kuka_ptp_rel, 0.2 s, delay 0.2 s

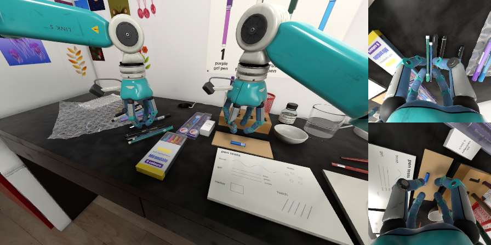R joints 51 12 -32 89 35 -115 92, 490 -97 68, 10 -3 -99, 74 -67 9, 30, tips 0 -22 123, 22 0 123, 0 22 123, -22 0 123. L joints 73 44 -74 90 -98 83 147, 492 179 60, -1 0 -100, 5 100 0, 20, tips 0 17 123, 17 0 123, 0 -17 123, -17 0 123. Torso joints 387. Camera 167 11 253, 86 11 -50, 12 -99 0

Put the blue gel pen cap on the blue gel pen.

R: PTP_REL {A1 0.45, A2 -0.01, A3 -0.25, A4 -1.08, A5 1.13, A6 -0.24, A7 3.46}
R: GRIP(29.8)
L: GRIP(20.7)
